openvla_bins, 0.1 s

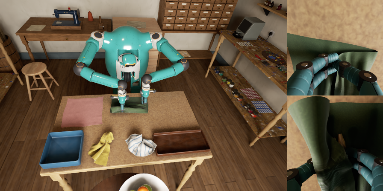R -163 98 1300, -7 72 69, -7 -70 71, 37, tips 0 -24 145, 12 28 146, -12 32 146. L 4 55 1343, -8 72 68, 14 69 -71, 0, tips 0 3 144, 12 -2 146, -12 -3 145. Base. Camera 1000, 7 -72 -69

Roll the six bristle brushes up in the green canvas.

128 128 128 128 128 128 68 128 128 128 128 128 128 128 127 128 128 128 128 128 128 128 0 128 128 128 128 128 128 128 128 128 128 128 128
